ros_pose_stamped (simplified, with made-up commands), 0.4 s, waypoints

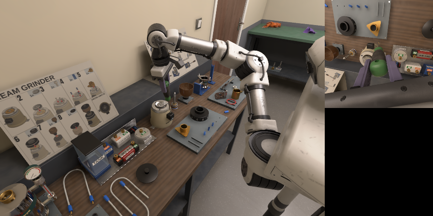R 683 -69 306, 0 -19 -98, -29 94 -18, 31. Base. Camera 262 440 697, 52 -60 -61, -76 -64 -2
pose: {position: {x: 0.6829, y: -0.0692, z: 0.3061}, orientation: {x: 0.148, y: -0.984, z: 0.096, w: 0.014}}
gripper: {position: 0.0315}
base: {forward: 0.0000, left: 0.0000, turn_left: 0.000}

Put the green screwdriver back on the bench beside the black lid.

pose: {position: {x: 0.6320, y: -0.0216, z: 0.2903}, orientation: {x: 0.367, y: -0.920, z: 0.127, w: 0.053}}
gripper: {position: 0.0280}
base: {forward: 0.0001, left: 0.0000, turn_left: 0.000}
